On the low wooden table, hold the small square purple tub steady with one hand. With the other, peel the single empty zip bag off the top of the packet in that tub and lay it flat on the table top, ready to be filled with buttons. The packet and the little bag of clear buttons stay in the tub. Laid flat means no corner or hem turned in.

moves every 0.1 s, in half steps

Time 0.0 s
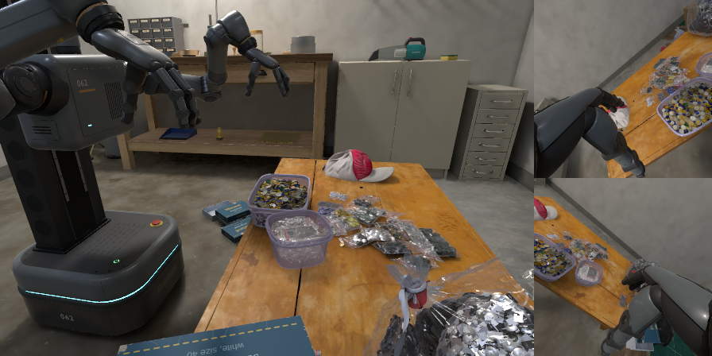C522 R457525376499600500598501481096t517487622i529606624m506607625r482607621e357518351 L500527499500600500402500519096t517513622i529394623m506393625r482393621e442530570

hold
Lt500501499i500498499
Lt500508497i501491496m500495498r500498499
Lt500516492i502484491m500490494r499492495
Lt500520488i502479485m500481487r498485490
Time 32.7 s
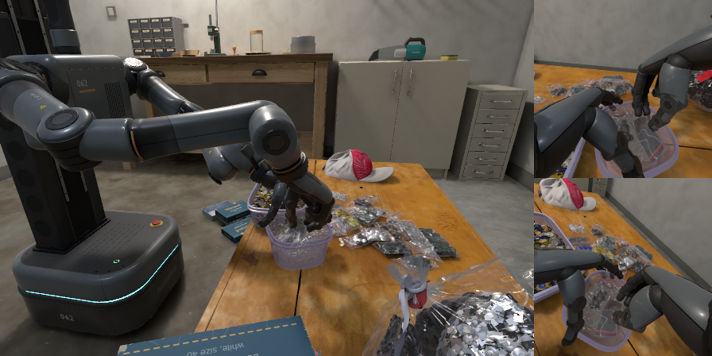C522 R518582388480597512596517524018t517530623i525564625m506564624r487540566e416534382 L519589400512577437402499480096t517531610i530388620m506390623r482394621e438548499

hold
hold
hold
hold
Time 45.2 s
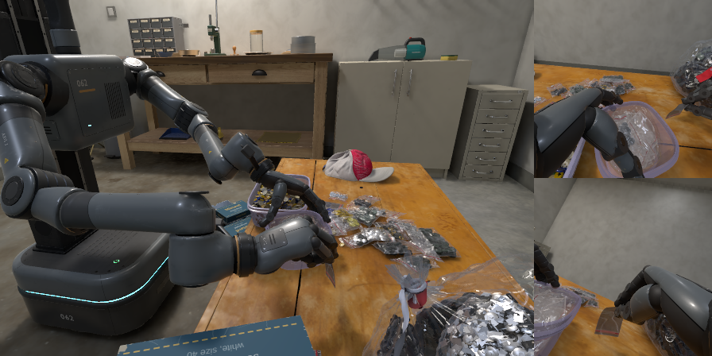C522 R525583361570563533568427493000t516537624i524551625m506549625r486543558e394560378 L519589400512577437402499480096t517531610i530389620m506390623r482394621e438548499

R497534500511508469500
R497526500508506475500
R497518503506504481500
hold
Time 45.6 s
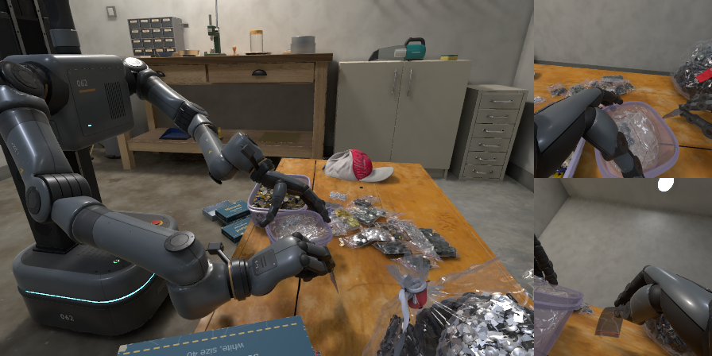C522 R524587361581548533555417486000t516537625i524551625m506549625r486543558e397565386 L519589400512577437402499480096t517531610i530389620m506390623r482394621e438548499

hold
R501498498498500499500
hold
hold
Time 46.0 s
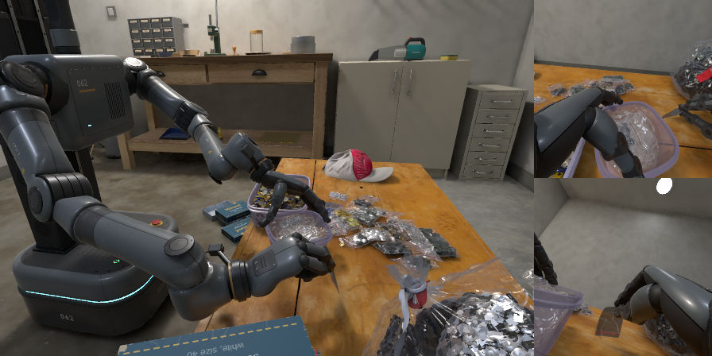C522 R525587361582547533554417486000t516537625i524551625m506549625r486543558e398565386 L519589400512577437402499480096t517531610i530389620m506390623r482394621e438548499

hold
hold
hold
hold
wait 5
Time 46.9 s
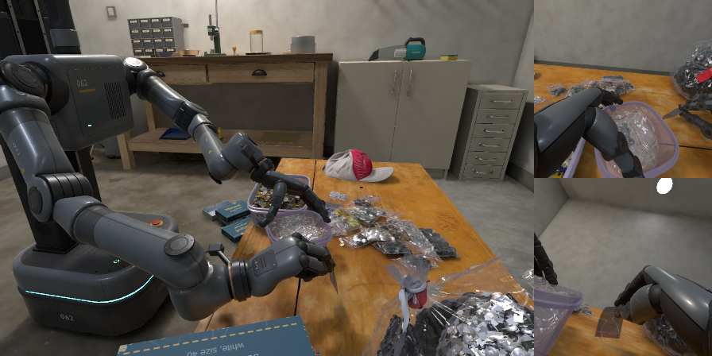C522 R525587361582548533554417487000t516537625i524551625m506549625r486543558e398565386 L519589400512577437402499480096t517531610i530389620m506390623r482394621e438548499

hold
hold
hold
hold
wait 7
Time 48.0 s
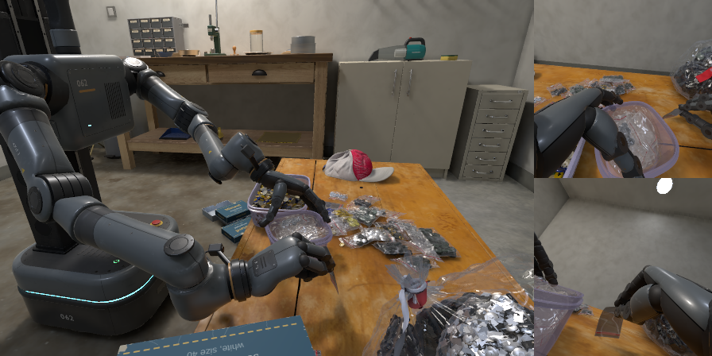C522 R525587361582548533554417487000t516537625i524551625m506549625r486543558e398565386 L519589400512577437402499480096t517531610i530389620m506390623r482394621e438548499

hold
hold
hold
hold
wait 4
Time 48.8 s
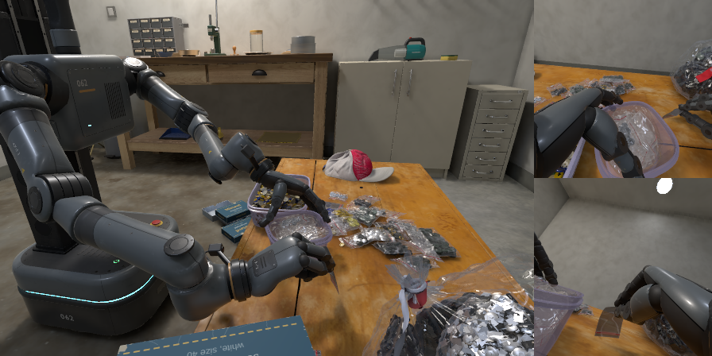C522 R525587361582548533554417487000t516537624i524551625m506549625r486543558e398565386 L519589400512577437402499480096t517531610i530389620m506390623r482394621e438548499

hold
hold
hold
hold
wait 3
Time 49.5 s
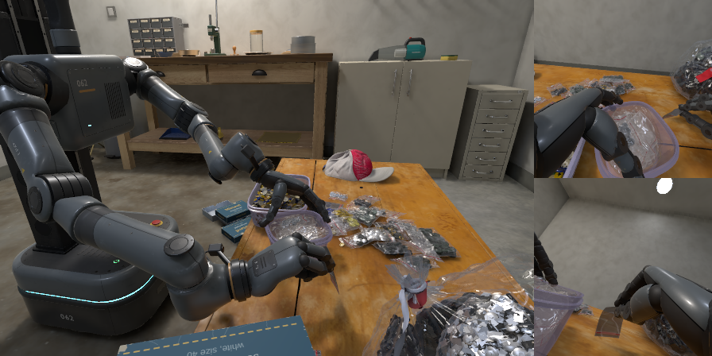C522 R525587361582548533554417487000t516537624i524551625m506549625r486543558e398565386 L519589400512577437402499480096t517531610i530389620m506390623r482394621e438548499

hold
Li501505502
hold
hold
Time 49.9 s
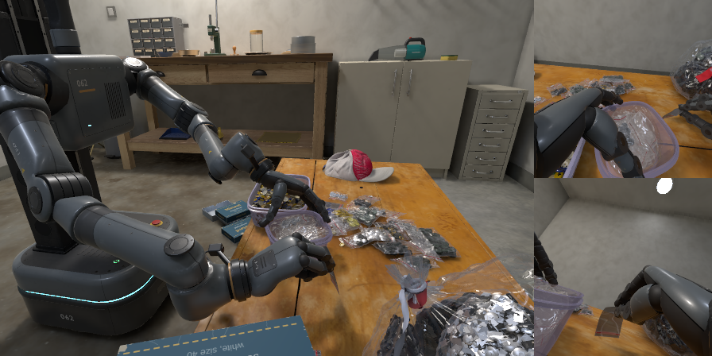C522 R525587361582548533554417487000t516537624i524551625m506549625r486543558e398565386 L519589400512577437402499480096t517531610i530389620m506390623r482394621e438548499

hold
hold
hold
hold
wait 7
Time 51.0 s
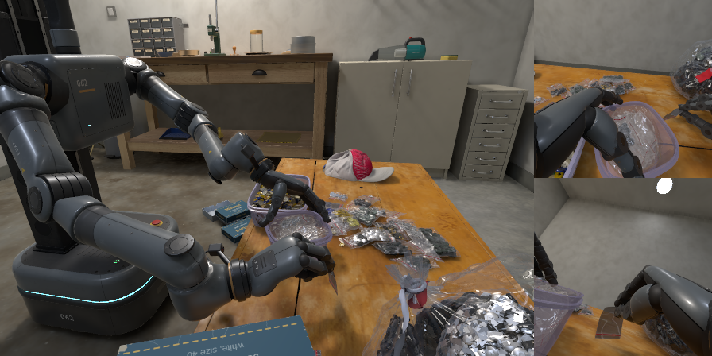C522 R525587361582548533554417487000t516537624i524551625m506549625r486543558e398565386 L519589400512577437402499480096t517531610i530389621m506390623r482394621e438548499

hold
hold
hold
hold
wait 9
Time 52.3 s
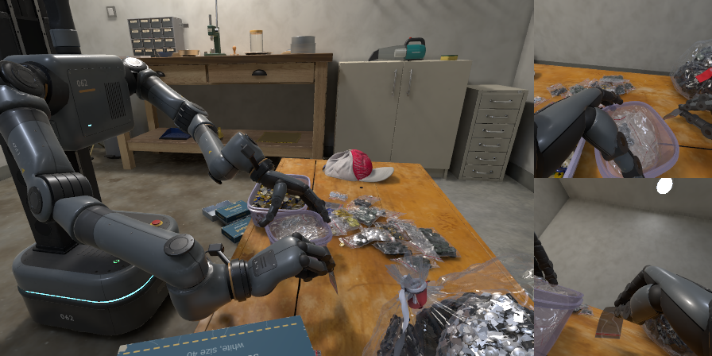C522 R525587361582548533554417487000t516537624i524551625m506549625r486543558e398565386 L519589400512577437402499480096t517531610i530389621m506390623r482394621e438548499

hold
hold
Lt499494504i501505502
Li501504502
Li501505502
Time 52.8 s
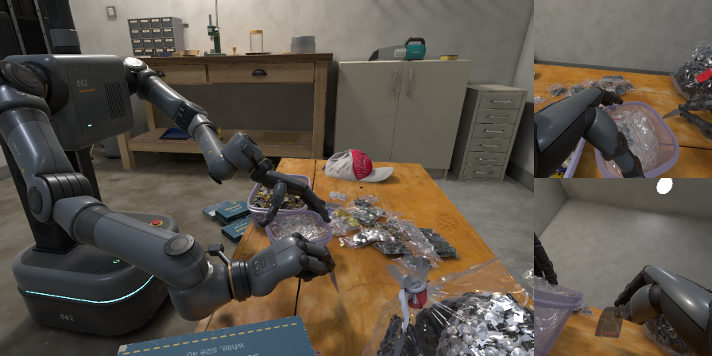C522 R525587361582548533554417487000t516537624i524551625m506549625r486543558e398565386 L519589400512577437402499480096t518531611i530389621m506390623r482394621e438548499

hold
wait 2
Lt498495503i501505502
Li501505502
Li501505502
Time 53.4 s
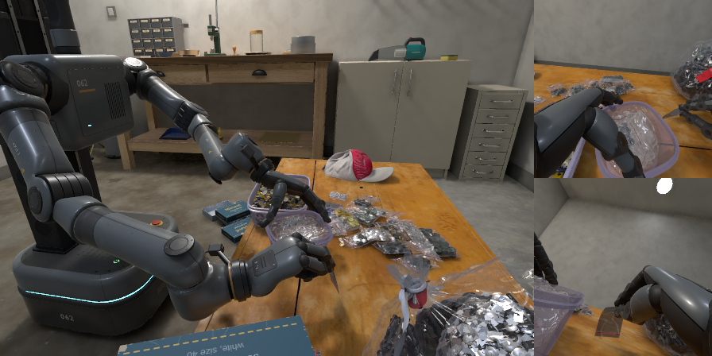C522 R525587361582548533554417487000t516537624i524551625m506549625r486543558e398565386 L519589400512577437402499480096t518530611i530388621m506390623r482394621e438548499

Lt497495503i501505502
Li501505502
Li501505502
Li501505502
Li501505502
Li501505502
Li501505502
Li501505502
Li501505502
Lt497496502i501505502
Li501505502
Li501505502
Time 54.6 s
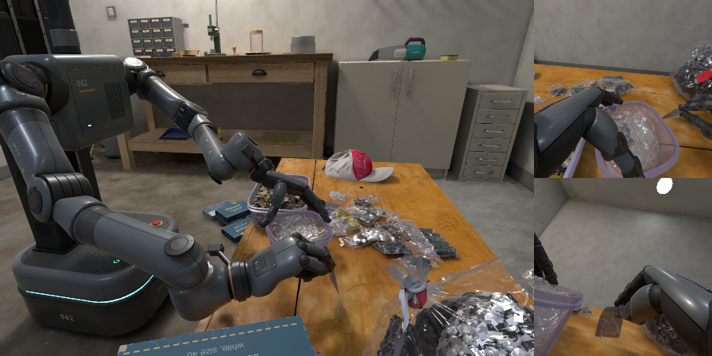C522 R525587361582548533554417487000t516537624i524551625m506549625r486543558e398565386 L519589400512577437402499480096t518531611i530388621m506390623r482394621e438548499

Li501505502
Li501505502
Li501505502
Li501505502
Li501505502
Li501505502
Li501505502
Li501505502
Li501505502
Li501505502
Li501505502
Li501505502
Li501505502
Li501505502
Li501505502
Li501505502m499502501
Li501505502
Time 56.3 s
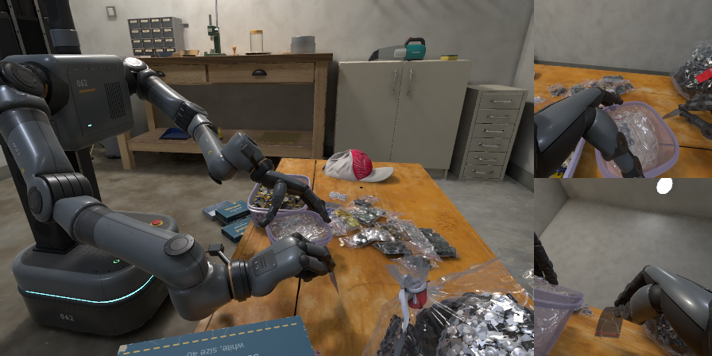C522 R525587361582548533554417487000t516537624i524551625m506549625r486543558e398565386 L519589400512577437402499480096t517531611i530389621m506390623r482394621e438548499

Li501505501
Li501505501
Lt498496503i501504502
Lt498495503i501504502
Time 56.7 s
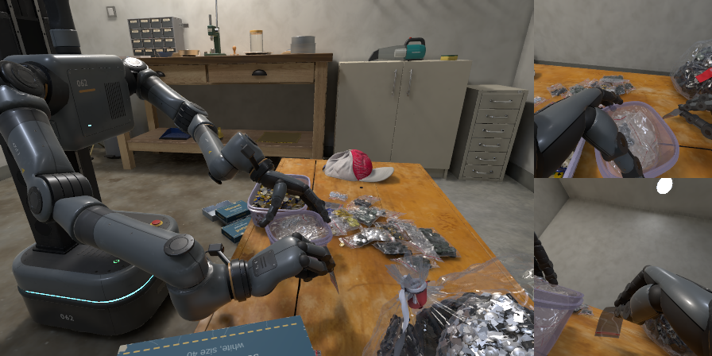C522 R525587361582548533554417487000t516537624i524551625m506549625r486543558e398565386 L519589400512577437402499480096t517531611i530389621m506390623r482394621e438548499

Li501505502
Li501505502m499501500
Li501504501m499501500
Li501504502m499501500
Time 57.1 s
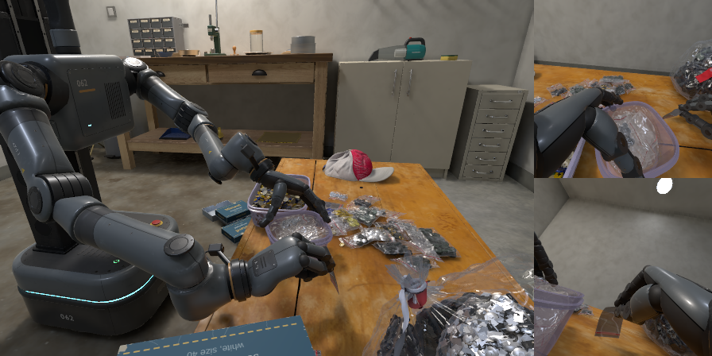C522 R525587361582548533554417487000t516537624i524551625m506549625r486543558e398565386 L519589400512577437402499480096t517531611i530389621m506390623r482394621e438548499

Li501504502m499501500
Li501505502m499501500
Li501505501m499502500
Li501505501m499502500
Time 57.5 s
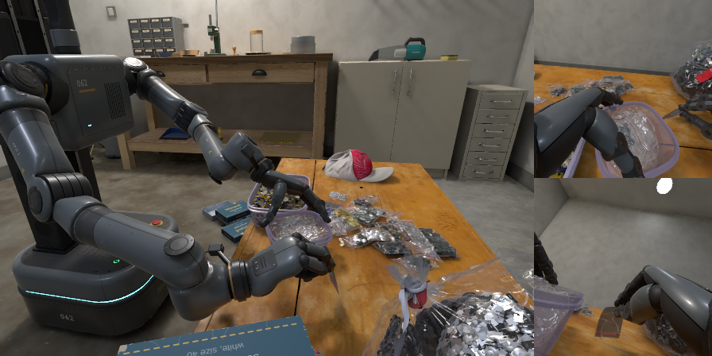C522 R525587361582548533554417487000t516537624i524551625m506549625r486543558e398565386 L519589400512577437402499480096t517531611i530389621m506390623r482394621e438548499

Li501504501m499502500
Li501505502
Li501505502m499501500
Li501505502m499501500
Li501505502
Li501505502m499502501
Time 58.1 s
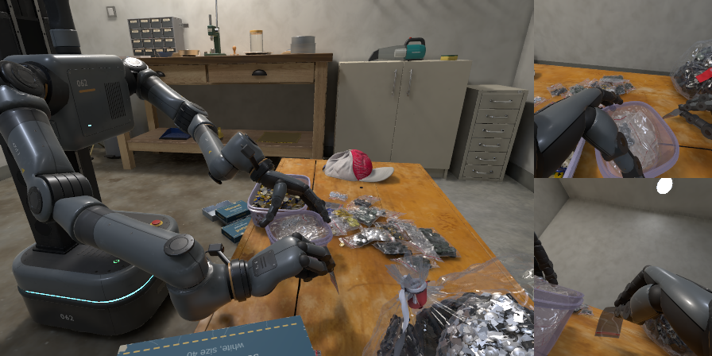C522 R525587361582548533554417487000t516537624i524551625m506549625r486543558e398565386 L519589400512577437402499480096t517531611i530389621m506390623r482394621e438548499

Li501505502m499502501
Li501505502m499502501
Li501505502m499502500
Li501505502m499502500
Li501505502m499501500
Li501505501m499501500
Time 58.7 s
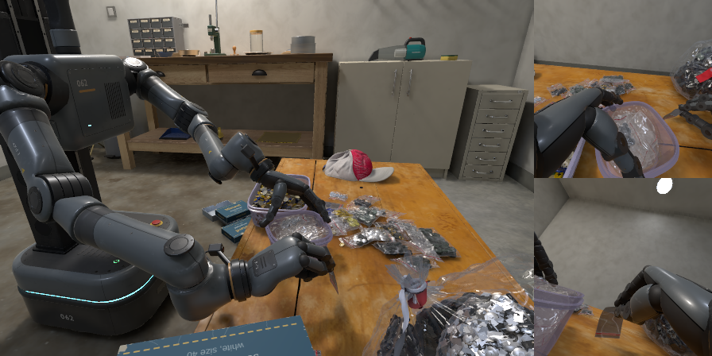C522 R525587361582548533554417487000t516537624i524551625m506549625r486543558e398565386 L519589400512577437402499480096t517531611i530389621m506390623r482394621e438548499

Li501505501m499501500
Li501504501m499502500
Li501504502m499502500
Li501505502
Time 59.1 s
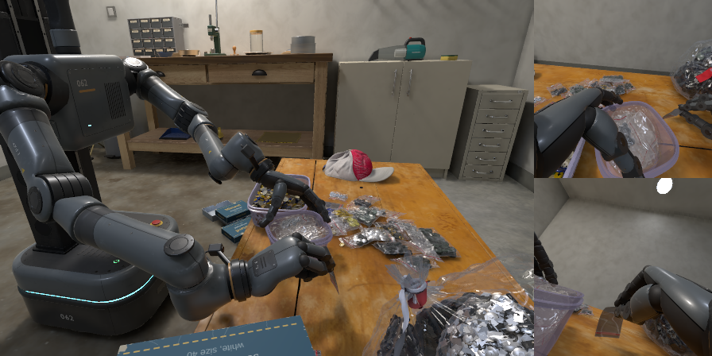C522 R525587361582548533554417487000t516537624i524551625m506549625r486543558e398565386 L519589400512577437402499480096t517531611i530388620m506390623r482394621e438548499

Lt499496502i501505502m499501501
Li501505502m499501501
Li501505502m499502501
Li501504502m499502500
Lt498495503i501504502m499501500
Li501504502m499501500
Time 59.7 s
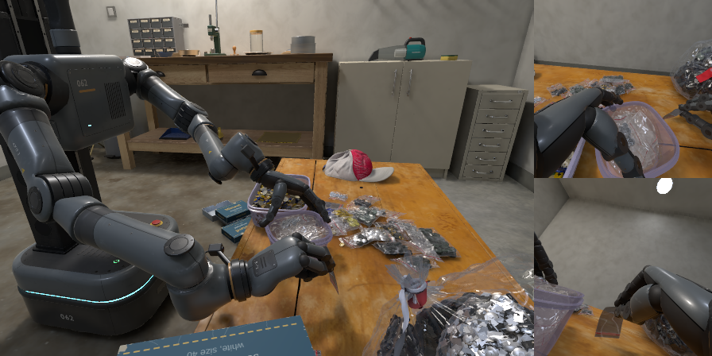C522 R525587361582548533554417487000t516537624i524551625m506549625r486543558e398565386 L519589400512577437402499480096t518531610i530389621m506391623r482394621e438548499

Li501505502
Li501505501m499501500
Li501505501m499501500
Li501504501m499501500
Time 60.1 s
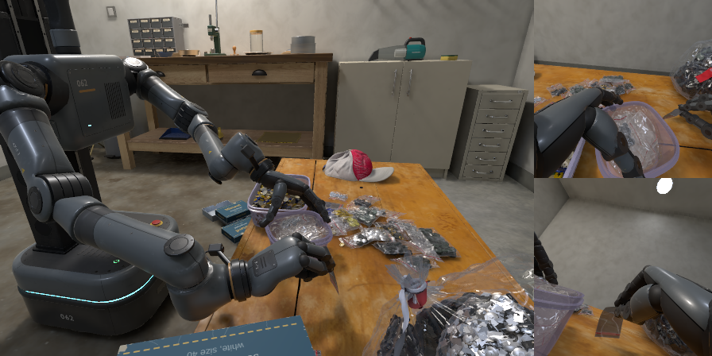C522 R525587361582548533554417487000t516537624i524551625m506549625r486543558e398565386 L519589400512577437402499480096t518531611i530389621m506390623r482394621e438548499

Li501504502m499501501
Li501504502m499501501
Li501505502m499502500
Li501505502m499502500
Li501505502m499502500
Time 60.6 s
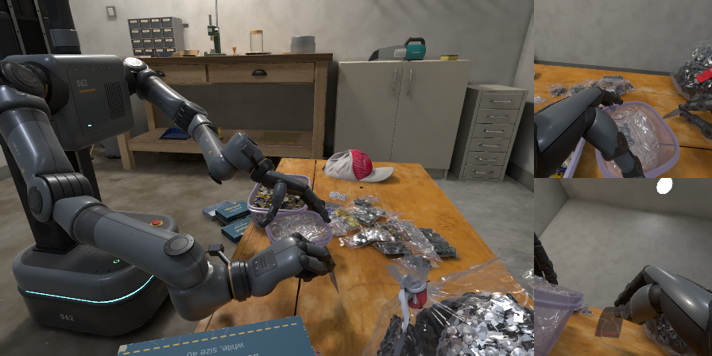C522 R525587361582548533554417487000t516537624i524551625m506549625r486543558e398565386 L519589400512577437402499480096t518531611i530389621m506391623r482394621e438548499

Li501504501m499501500
Li501505501m499501500
Li501504501m499501500
Li501504502m499501501
Lt497496502i501504502m499501500
Li501505502m499502500
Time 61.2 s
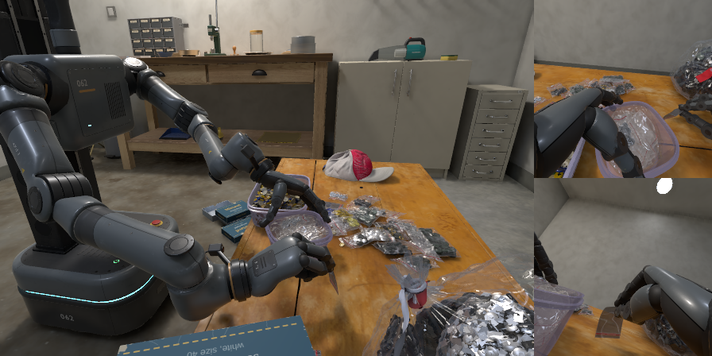C522 R525587361582548533554417487000t516537624i524551625m506549625r486543558e398565386 L519589400512577437402499480096t518531611i530389621m506390623r482394621e438548499

Li501505502m499502500
Li501505502m499501501
Li501504502m499501501
Li501504502
Li501504502m499502500
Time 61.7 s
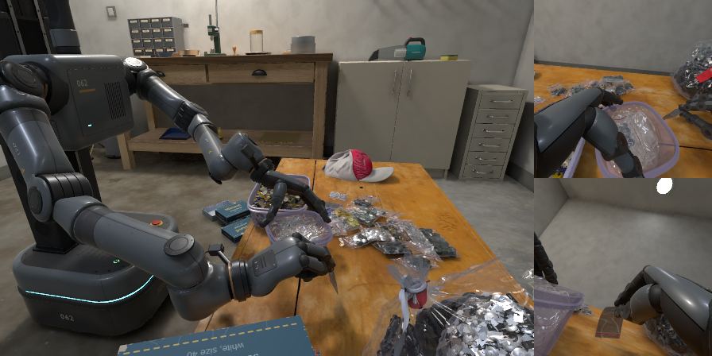C522 R525587361582548533554417487000t516537624i524551625m506549625r486543558e398565386 L519589400512577437402499480096t517531610i530389621m506390623r482394621e438548499

Li501505502m499502500
Li501505501m499501500
Lt498495503i501504501m499501500
R504504498 Li501504501m499501500
R512512492 Li501504502m499501500
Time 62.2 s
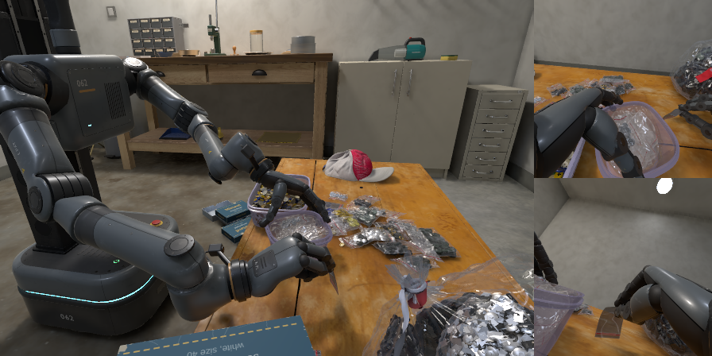C522 R525587361582548533554417487000t516537624i524551625m506549625r486543558e398564386 L519589400512577437402499480096t517531611i530389621m506390623r482394621e438548499

R518516489 Li501504502m499501500
R515516489 Li501505502m499501500
R505514491 Li501505502m499502501
R493514496 Li501504502m499502501
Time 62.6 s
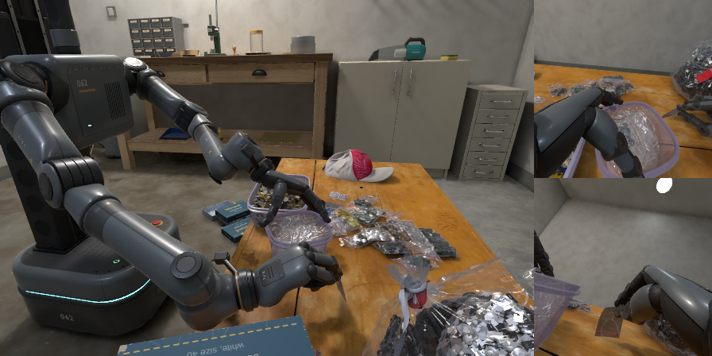C522 R527590358582547533554417487000t516537624i524551625m506549625r486543558e406556386 L519589400512577437402499480096t517531611i530389621m506390623r482394621e438548499

R484516497500500503500 Li501504501m499502500
R480520499 Li501505501m499501500
R479520497500500506500 Li501504501m499501500
R479522497501500508500 Li501504502m499501501
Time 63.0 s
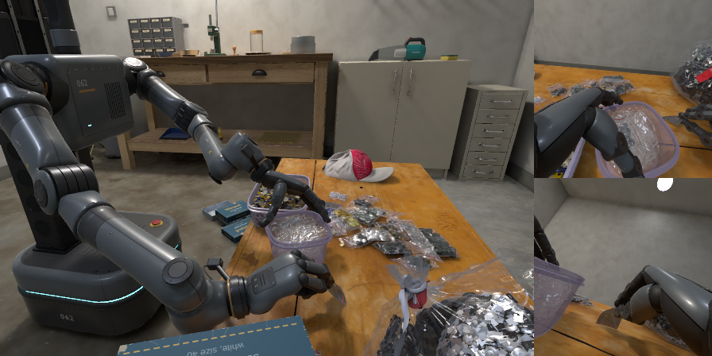C522 R523594358580549533556418486000t516537624i524551625m506549625r486543558e401561386 L519589400512577437402499480096t517531611i530389621m506390623r482394621e438548499

R480520496499500510500 Li501504502m499502500
R483518498498500511500 Li501505502m499502500
R489514501499500510500t501510497i500496498m500497498r500499501 Li501505502m499502500
Rt501503498i500504500m500504499r500499504 Li501505501m499501500
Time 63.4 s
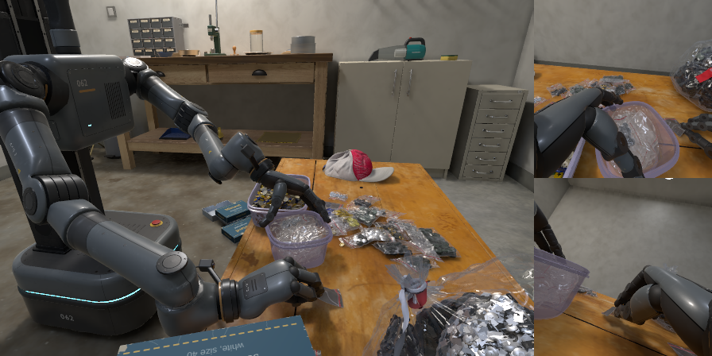C522 R520598358577556533562422487000t516537624i524551625m506549625r487542558e396565385 L519589400512577437402499480096t517531611i530389621m506390623r482394621e438548499

Rt501494499i501511500m500513500r500498507 Li501504502m499501501
Rt501490499i501509499m500514500r500498507 Li501504502m499501501
Rt500489500i501512499m500512500r500499505 Li501504502m499502501
Ri501507500r500500503 Li501505502m499502500
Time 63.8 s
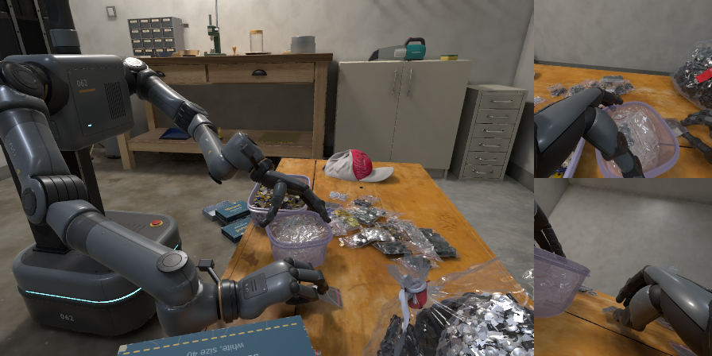C522 R520598358576556533562423487015t517530623i525561624m506563625r487540565e396565385 L519589400512577437402499480096t517531611i530388621m506390624r482394621e438548499

Rt500498500 Li501505502m499502500
Li501505502m499502500
Li501504501m499502500
Li501504501m499502500
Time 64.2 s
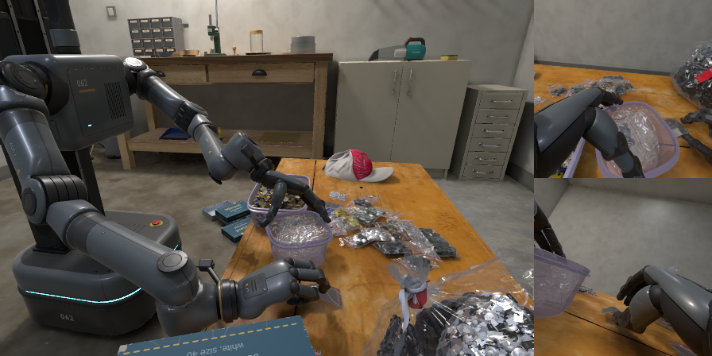C522 R520598358576556533562423487021t517528623i525565625m506565624r487540567e396565385 L519589400512577437402499480096t517531611i530389621m506390623r482394621e438548499

Li501504501m499501500
Li501504501m499501500
Li501505502m499502501
Li501505502m499502501
Li501505502m499502501
Li501505502m499502500
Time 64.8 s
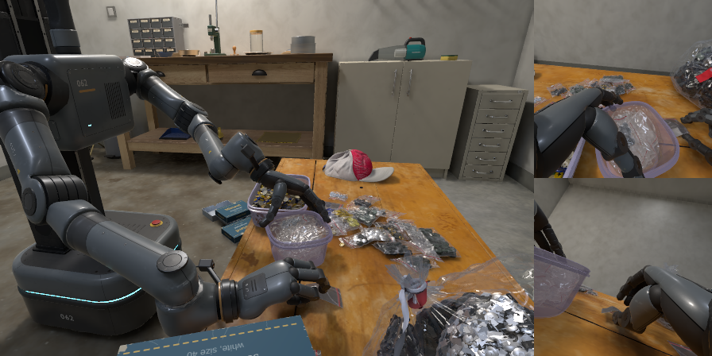C522 R520598358576556533562423487021t517528623i525565625m506565624r487540567e396565385 L519589400512577437402499480096t517531611i530389621m506390623r482394621e438548499

R498502499499500502500 Li501505502m499502500
R493502496498500506500 Lt498496503i501505502m499501500
R485502495499500510500e469506481 Li501504502m499501500
R474498496500500516500e448508471 Li501504502m499501500
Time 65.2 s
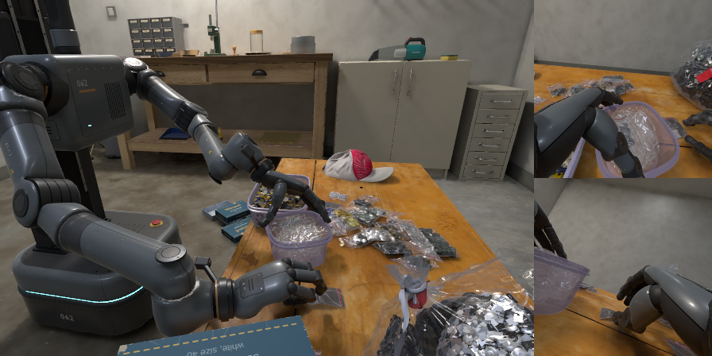C522 R517598357573560532566426487021t517528623i525565625m506565624r487540567e393566383 L519589400512577437402499480096t517531611i530388621m506390623r482394621e438548499

R461496496499500523500 Li501504501m499501500
R461480496498500524500 Li501505501m499502500
R467466498498500524500 Li501504501m499502500
R477460502498500524500 Li501504501m499501500
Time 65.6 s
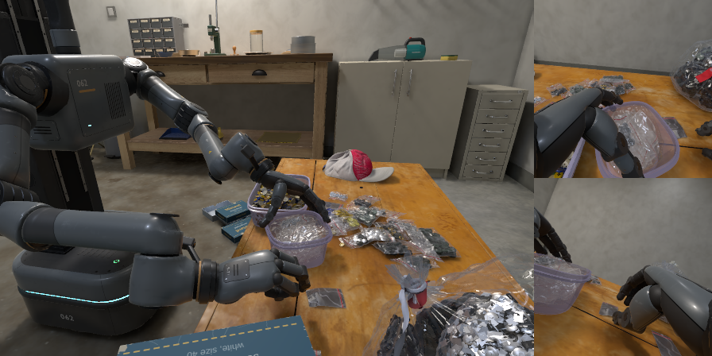C522 R509594356561573531578439489021t517528623i525565625m506565624r487540567e379564373 L519589400512577437402499480096t517531611i530389621m506391623r482394621e438548499

R486466501500500521500 Li501504502m499501501
R496478499502500513500 Li501504502m499501501
Li501504502m499501501
R500498500 Li501504501m499501500
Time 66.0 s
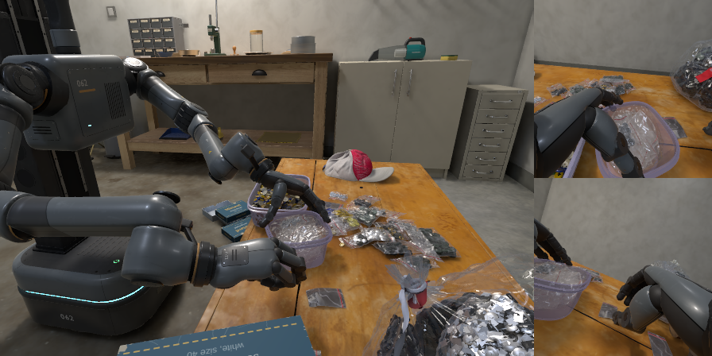C522 R508590357555578531583446489021t517528623i525565625m506565624r487540567e376557367 L519589400512577437402499480096t517531611i530389621m506390623r482394621e438548499

R500500500500500500500 Li501504502m499501500
Li501504502m499501500
Li501504502m499501500
Lt499495502i501504501m499501500
Li501504501m499501500
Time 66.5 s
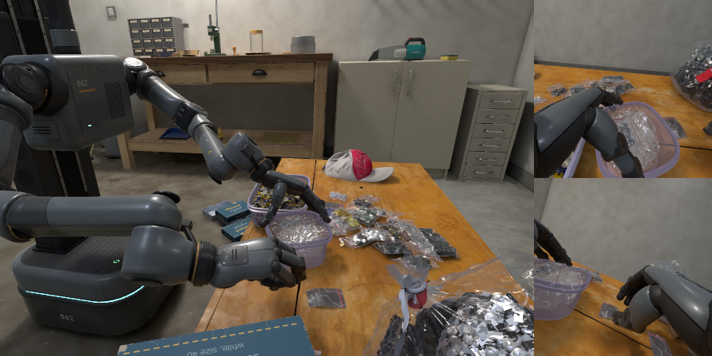C522 R508590357555578531583446489021t517528623i525565625m506565624r487540567e376557367 L519589400512577437402500480096t517531611i530389621m506390623r482394621e438548499

Li501504501m499501500
Li501504501m499501500
Li501504501m499501500
Li502504501m499501500
Li502504502m499501501
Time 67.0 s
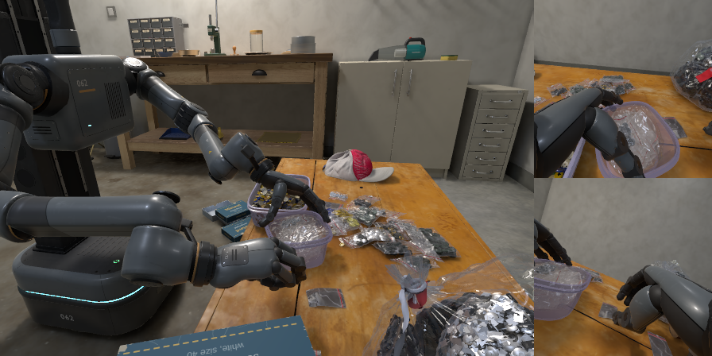C522 R508590357555578531583445489021t517528623i525565625m506565624r487540567e376557367 L519589400512577437402499480096t518531610i530389620m506391623r482394621e438548499

Lt498495503i502504502m499501500
Li502504502m499501500
Li502504502m499501500
Lt497495503i502504501m499501500
Li502505501m499501500
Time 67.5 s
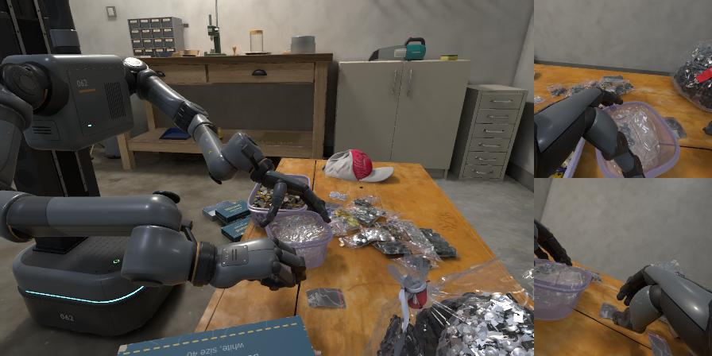C522 R508590357555578531583445489021t517528623i525565625m506565624r487540567e376557367 L519589400512577437402499480096t518531611i530389621m506390623r482394621e438548499

Li502505501m499502500
Li502504502m499502501
Li502504502m499502501
Li502505502m499501501
Li502505502m499502500
Li502505502m499502500
Li502505502m499502500
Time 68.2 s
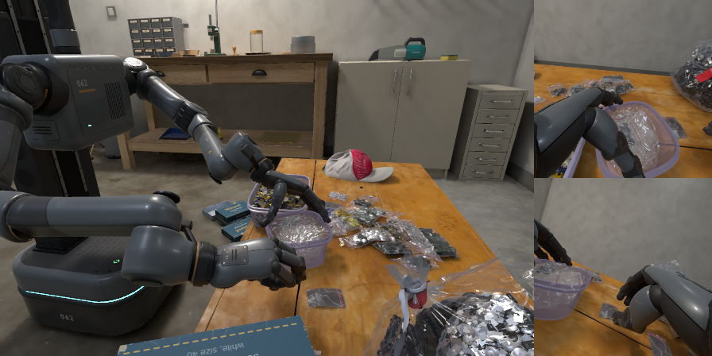C522 R508590357555578531583445489021t517528623i525565625m506565624r487540567e376557367 L519589400512577437402499480096t518530611i530389621m506390623r482394621e438548499

Li502505502m499501500
Li502505502m499501501
Li502505502m499501501
Li502505502m499502501
Li502505502m499502500
Li502505502m499502500
R503500500499500502500t500502500i500497500m500498500 Li502505502m499501500
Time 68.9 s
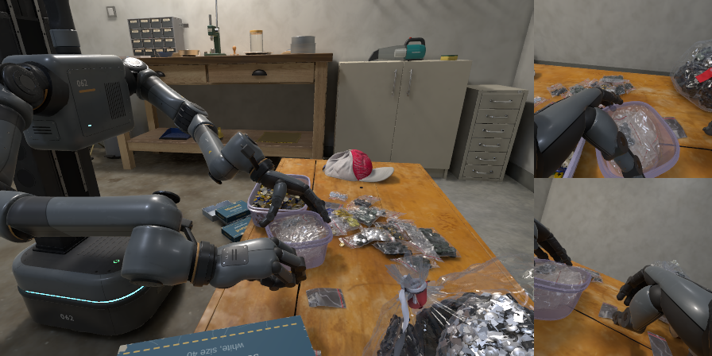C522 R508590357555578531583445489021t517528623i525565625m506565624r487540567e376557367 L519589400512577437402499480096t518530611i530389621m506390623r482394621e438548499

R509502502495500509500i500499500m500499500 Li502505502m499501500
R517504504490500515500t500506499i500497499m500498499r500500498 Li502505502m499501500
R524506505486500522500t500502500i500498500m500497500r500499500 Li502505502m499502500
R529506506482498527500t500502500m500499500r500500499 Li502505502m499502500
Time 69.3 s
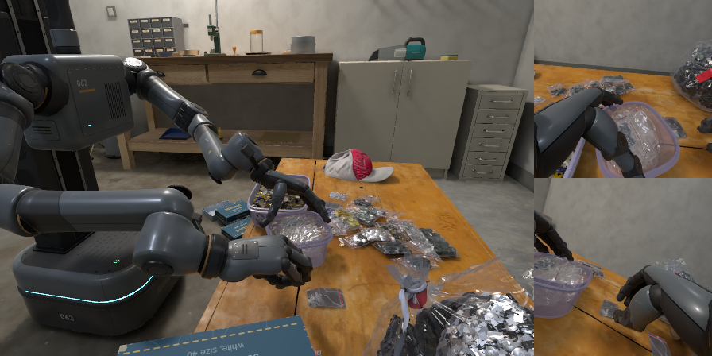C522 R511591357547585526588454492014t517532623i525563624m506563624r487540566e381554366 L519589400512577437402499480096t518530611i530389621m506390623r482394621e438548499

R533506507480498530500t500499501i500500501r500500501 Li502505502m499502500
R535508509480500530500t500501500i500499500m500499500 Li502505501m499501500
R533508507480500530500t500505499i500497499m500497499r500500498 Li502504502m499501501
R532508509481500531500t500501500i500499500m500499500r500500501 Li502504502m499501501
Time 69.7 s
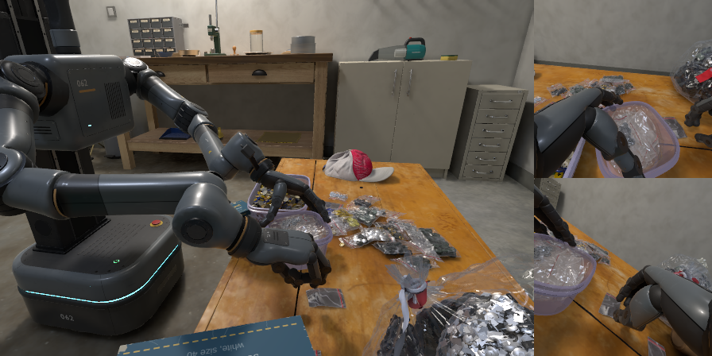C522 R517593358527596512596473499012t517533623i525561624m506562624r487540566e393548368 L519589400512577437402499480096t518530611i530388621m506390623r482394621e438548499

R532508509482500530500t500499500r500500501 Li502505502m499502501
R530512508482500527500m500501501 Li502505502m499502500
R524524505483500523500 Li502505502m499502500
R517532504488498516500 Li502504502m499502500
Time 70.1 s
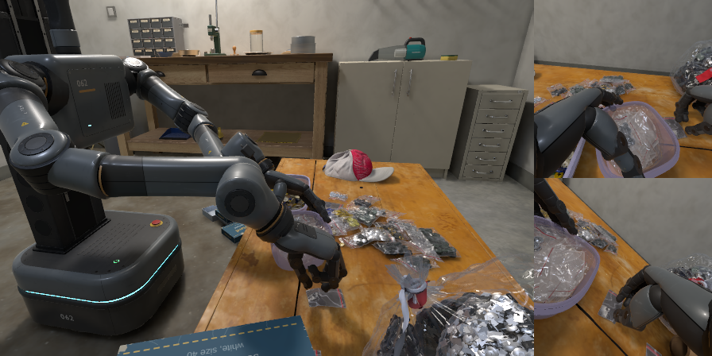C522 R522596360507600500600493501013t517532623i525561625m506562625r487540567e408543377 L519589400512577437402499480096t517530611i530388621m506390623r482394621e438548499

R509532502492500509500 Li502505501m499502500
R503524503497500503500 Li502505501m499502500
R500518500 Li502505501m499501500
R500514500 Li502504502m499501500
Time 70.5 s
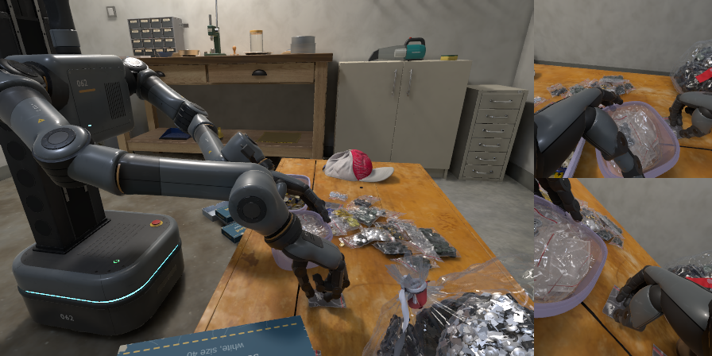C522 R523602360503600497600497502013t517532623i525561625m506562625r487540567e412542381 L519589400512577437402499480096t517530611i530389621m506390623r482394621e438548499

R500510500 Li502504502m499501500
R500508500 Li502505502m499502500
R501506498 Li502505502m499502501
Li502505502m499502501
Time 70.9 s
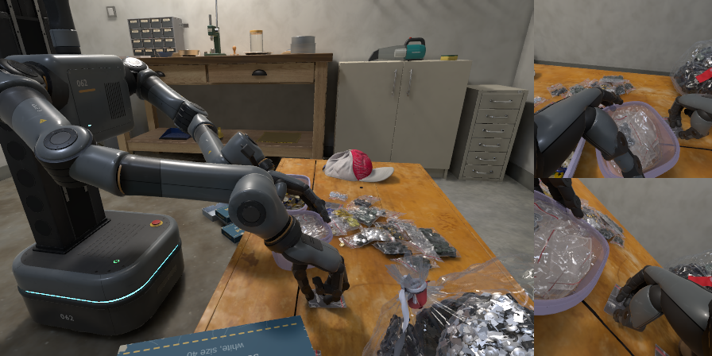C522 R523603360503600497600497502013t517532623i525561625m506562625r487540567e413542382 L519589400512577437402499480096t517530611i530389621m506390623r482394621e438548499

Rt500500501 Li502504502m499501501
Li502504501m499502500
Li502505501m499502500
Li502504501m499502500
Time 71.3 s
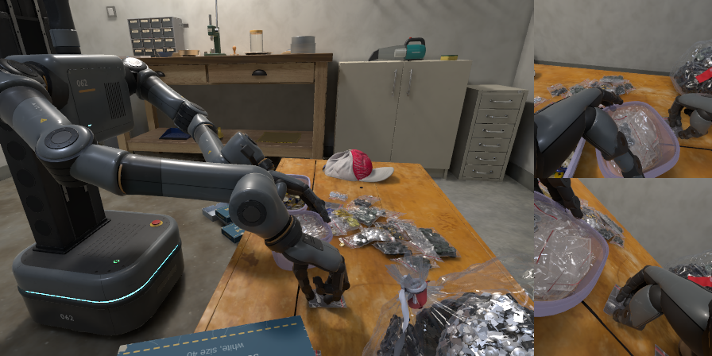C522 R523602360503600497600497502014t517532624i525561625m506562625r487540567e413542382 L519589400512577437402499480096t517530611i530389621m506391623r482394621e438548499

Rt499500500 Li502504502m499501500
Li502504502m499501500
Li502505502m499501500
Li502505502m499502501
Li502504502m499502501
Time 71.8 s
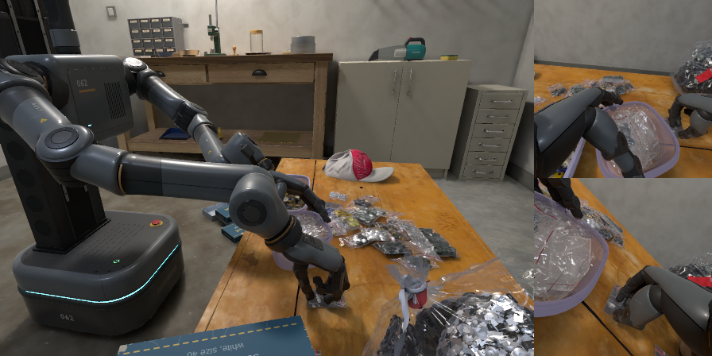C522 R523602360503600497600497502014t517532624i525561625m506562625r487540567e413542382 L519589400512577437402499480096t517530611i530389621m506390623r482394621e438548499

Rt499501499 Li502504502m499502501
Li502505502m499502500
Li502505501m499502500
Li502504501m499501500
